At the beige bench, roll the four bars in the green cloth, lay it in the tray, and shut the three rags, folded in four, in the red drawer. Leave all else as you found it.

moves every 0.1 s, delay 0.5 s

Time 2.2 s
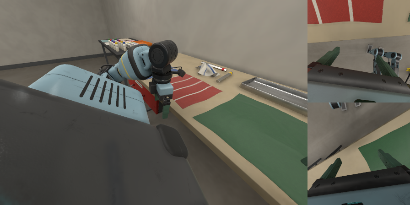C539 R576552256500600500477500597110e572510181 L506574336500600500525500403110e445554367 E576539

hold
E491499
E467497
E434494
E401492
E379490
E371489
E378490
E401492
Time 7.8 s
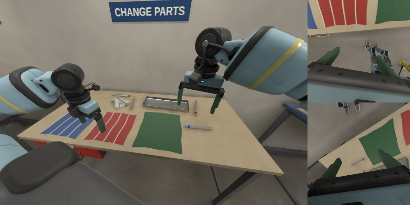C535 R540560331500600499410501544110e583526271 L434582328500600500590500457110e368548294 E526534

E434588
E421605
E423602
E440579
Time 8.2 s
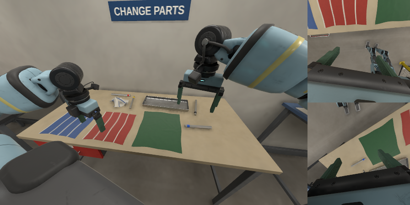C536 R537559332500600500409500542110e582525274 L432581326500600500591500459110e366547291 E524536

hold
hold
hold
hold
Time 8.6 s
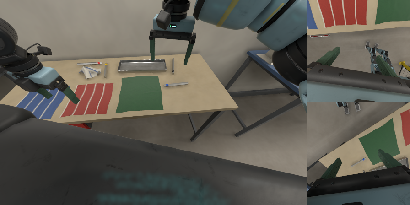C560 R504552344500600500401500513110e565518302 L405574307500600500599500489110e354540253 E507560

hold
hold
hold
E500495
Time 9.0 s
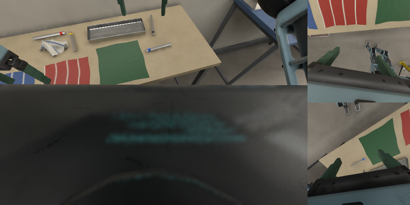C569 R491550347500600500400500501110e556516312 L397572298500600500600500501110e353538238 E500569

E500474
E500444
E500418
E500411
E500427
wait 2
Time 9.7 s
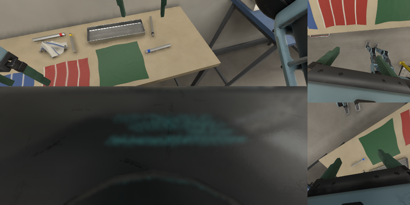C565 R491550346500600500400500501110e556516311 L397572297500600500600500501110e353538237 E500565

hold
hold
hold
hold
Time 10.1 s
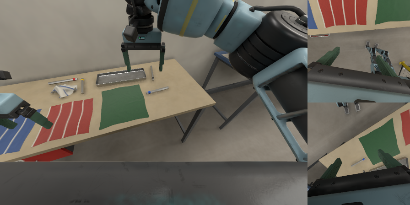C545 R491556340500600500400500501110e556522306 L397578291500600500600500501110e353544232 E500545

hold
B502501503
B511505513
B525511529
B537518545
B545522556
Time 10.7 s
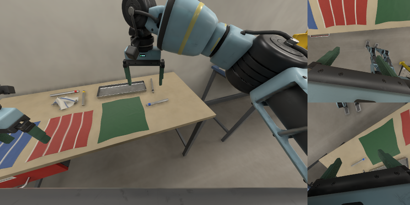C543 R491557340500600500400500501110e556523305 L397579291500600500600500501110e353545231 E500543

B549524560
L499500500 B548523558
B541520550
B530515538
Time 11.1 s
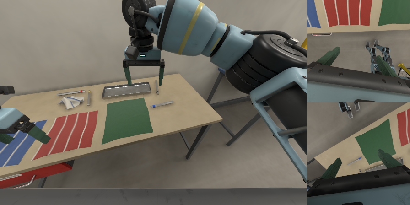C543 R491556340500600500400500501110e556523306 L397578291500600500600500501110e352545232 E500543

B517508522
hold
hold
hold
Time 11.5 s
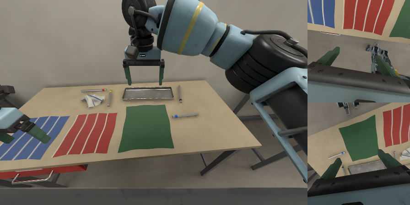C543 R491557340501600500400501501110e556523304 L398579291500600500600500501110e353545231 E500543

hold
hold
hold
hold
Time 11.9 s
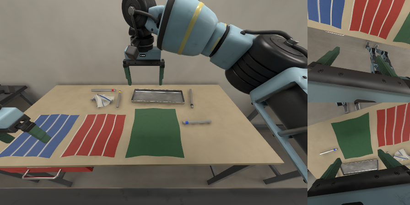C543 R491557340501600500400501501110e556523305 L397579291500600500600500501110e353545232 E500543

hold
R500503500 L500502500
R500512502499500500500e501513506 L500510501499500500500e500513504
R500521503498500500500e502524512 L500518501498500500500e500529508
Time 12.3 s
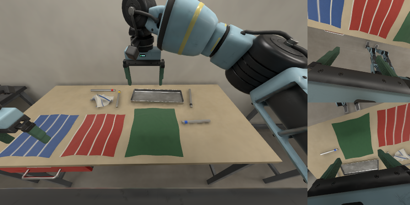C543 R491557340501600500400501501110e557523305 L398579291500600500600500501110e353544231 E500543

R500527502e503532515 L500524501e500544511
R500524500500500500500e504531513 L500525501500500500500e501549510
R500522498e504528511 L500524500e502544508
R500519499e502525509 L500521499e501536506
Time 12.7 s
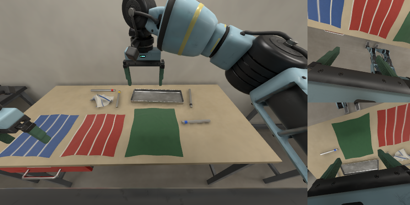C543 R491558339500600500400500501110e557524305 L397580290500600499600500501110e353545231 E500543

R500520500e502526508 L500520499e501532505
R500518500e501523507 L500519500e500527503
R500515499501500500500e501520505 L500517500501500500500e500520502
R500516499e501522505 L500518500e499520500
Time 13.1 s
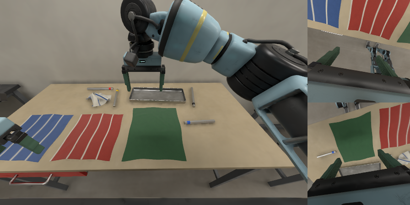C543 R491558331500600498400500501110e558526302 L398580282500600498600500501110e353554227 E500543

R501517499501500500500e500523505 L500518499e499520501
R500512499e499520504 L500513500501500500500e499518502
Re498511502 L500506500
hold
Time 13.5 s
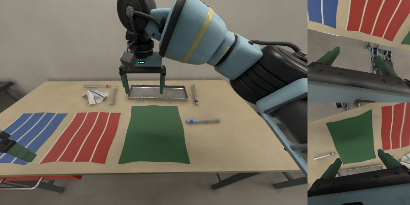C543 R491556325500600499400500501110e559526300 L398577276500600499600500501110e354555223 E500543

hold
R501503500500500500500
hold
R500501500500500500460
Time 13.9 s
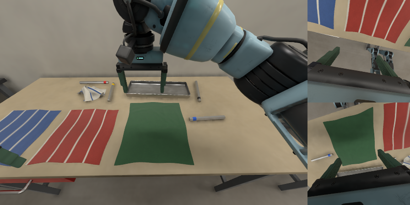C543 R491551321500600499400500501110e559524298 L398573272500600500600500501110e353553220 E500543

R502502500500501500460
R507504501500504500460e508498500
R514508503500508500460e518496499
R520510504500511500500e524494498
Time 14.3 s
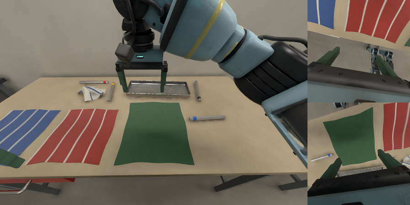C543 R492551321500600500400500501110e559525298 L398573273500600500600500501110e353553220 E500543

R525513504500513500500e528493497
R527515505500515500500e530492495
R529515506500516500500e531494494
R529515505499516500500
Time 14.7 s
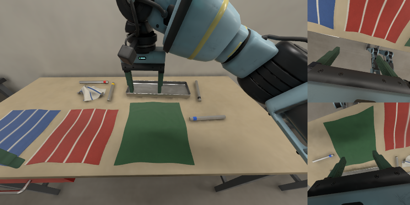C543 R495553322500600500400500507066e563524298 L398573273500600500600500501110e353553220 E500543

R529515505500516500500
R529516506500516500500
R529515506500516500500
R528515505500516500500
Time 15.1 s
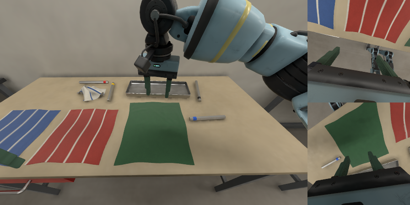C543 R507559324501600500404500529055e576521296 L398573273500600500600500501110e353553220 E500543

R529515505500516500500
R530515505500516500500
R529515505500515500500
R529515506500515500500
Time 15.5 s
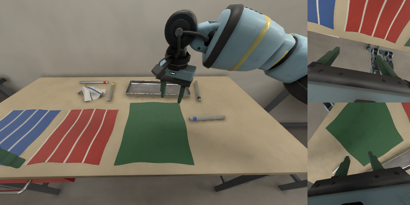C543 R519566327500600500415500552055e588525295 L398574273500600500600500501110e353553220 E500543

R529515506500516500500e520506491
R528515505500516500500e520504490
R528515505500516500500
R529515505500516500500
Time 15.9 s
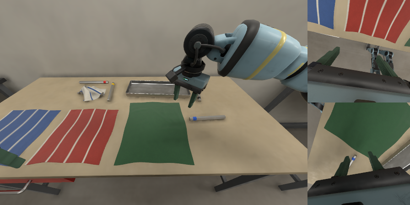C543 R532573329500600500430500571055e598529291 L398574273500600500600500501110e353553220 E500543

R529515506500516500500
R529516506500516500500
R529516505500516500500
R530515505500516500500
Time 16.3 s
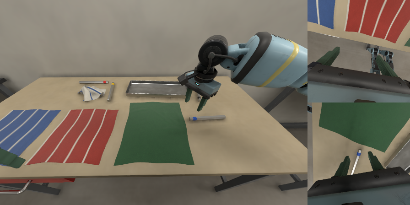C543 R545579331500600500449500586055e607531287 L398574273500600500600500501110e353553220 E500543

R527513505500514500500
R522511504500512500500
R516509503500509500500
R511506502500506500500
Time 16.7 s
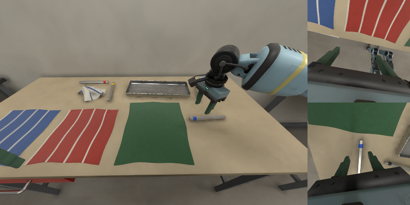C543 R558586333500600500472500596055e615535282 L398573273500600500600500501110e353553220 E500543

R506503501500503500500
hold
hold
R499501500500500500485
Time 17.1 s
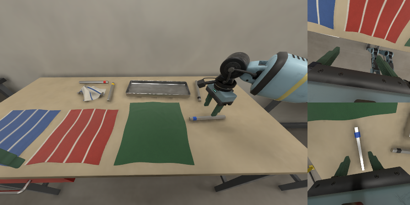C543 R568591335500600500490500600055e619538278 L398573273500600500600500501110e353553220 E500543

R499505501
R500511501
R500518501e500504500
R500524501
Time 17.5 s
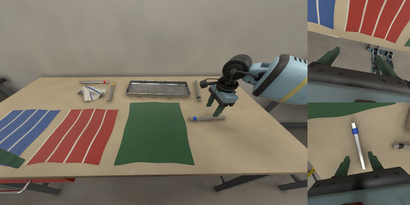C543 R570592335500600500493500600055e620539277 L398574273500600500600500501110e353553220 E500543

R500525502
R500522502
R500515501
R499510501
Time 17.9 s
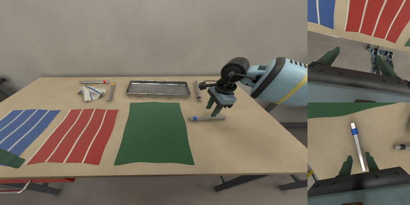C543 R570597336500600500493500600040e620540278 L398574273500600500600500501110e353553220 E500543

hold
R500501500
hold
hold
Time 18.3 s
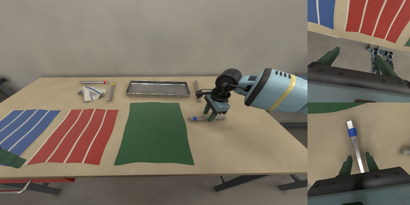C543 R570607336500600500493500600040e619544278 L398574273500600500600500501110e353553220 E500543

R500500500500500500460
hold
hold
hold
hold
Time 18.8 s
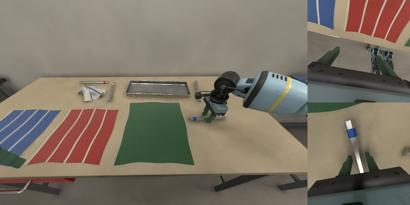C543 R570608336500600500493500600040e619545278 L398574273500600500600500501110e353553220 E500543

hold
R499492500
R497484500
R492476500
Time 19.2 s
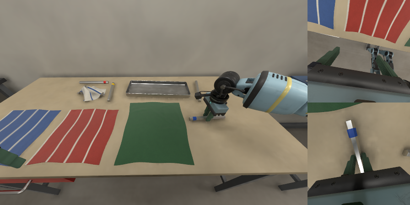C543 R570608336500600500493500600021e619545278 L398574273500600500600500501110e353553220 E500543

R486472500
R475477500
R464486500500501500500e479491517
R457494500500502500500e475493519
R453498501e471497520
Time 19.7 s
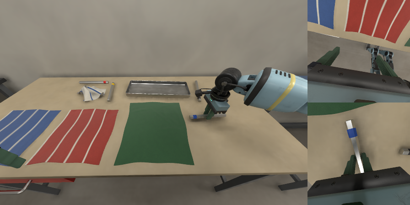C543 R568602336500600500493500600021e618543279 L398574273500600500600500501110e353553220 E500543

R452500501500501500500e468499520
R452499500500501500500e466499519
R452500500500501500500e465499517
R452499500500501501500
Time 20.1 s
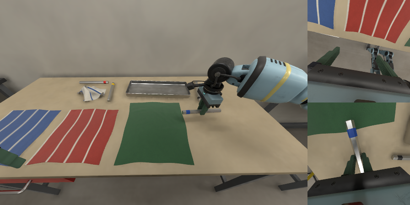C543 R553595336500600500495500600021e610538285 L398574273500600500600500501110e353553220 E500543

R452499500500502501500
R452501501
R454504501501501500500
R459508500501501500500
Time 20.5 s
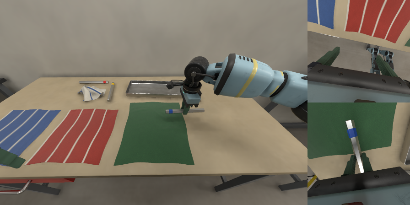C543 R532595337501600500496500600021e595538294 L398574273500600500600500501110e353553220 E500543

R470515500
R482520500
R491518500
R495513500
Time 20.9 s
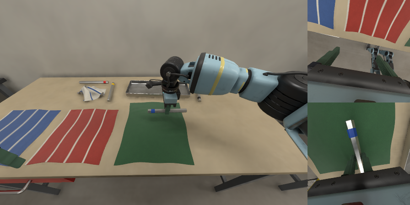C543 R511595337500600500499500600021e577539299 L398574273500600500600500501110e353553220 E500543

R498506500
hold
hold
R501503500
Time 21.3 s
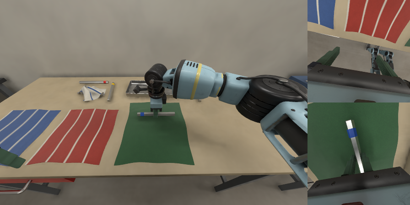C543 R501603337500600500499500600021e569543300 L398574273500600500600500501110e353553220 E500543

R500505500
R500506500
R500504501
hold
hold
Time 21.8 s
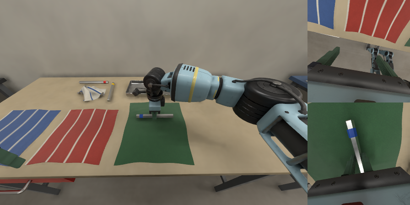C543 R501605337500600500499500600021e568544300 L398574273500600500600500501110e353553220 E500543

hold
R499500499500500500510
hold
R500500500
